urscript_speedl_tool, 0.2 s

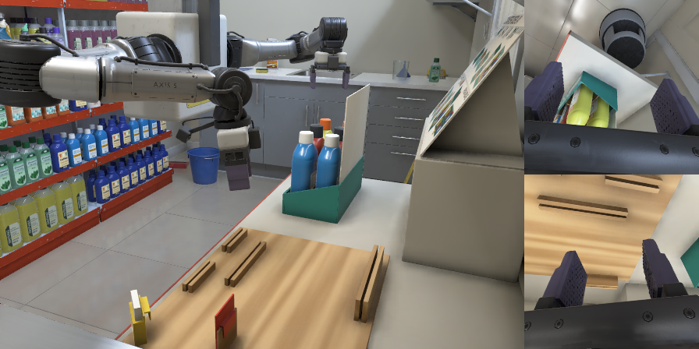R -37 287 820, 13 99 0, 2 0 100, 61. L 221 193 1478, 0 100 0, 100 0 5, 94. Camera 461, 1 32 95, 100 -2 0

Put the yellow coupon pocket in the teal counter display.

speedl(in_tool([0.134, -0.220, 0.041, -0.08, -0.13, -0.36]), a=5) # right
rq_move(89) # right
speedl(in_tool([0.000, 0.000, 0.000, 0.00, 0.00, 0.00]), a=5) # left
rq_move(0) # left
